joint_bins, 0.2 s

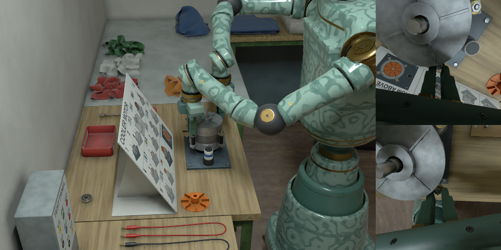R joints 99 15 -111 98 113 -82 91, 434 -30 115, -1 1 -100, 26 -97 -1, 12. L joints 63 8 -52 74 95 -133 -69, 543 69 115, 1 -1 -100, -26 97 -1, 9. Torso joints 328. Base. Camera 635 1354 946, -5 -84 -53, -100 7 -1

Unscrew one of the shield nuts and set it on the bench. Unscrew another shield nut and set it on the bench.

125 130 132 129 125 123 97 17 129 129 126 128 129 129 161 17 128 128 128 128
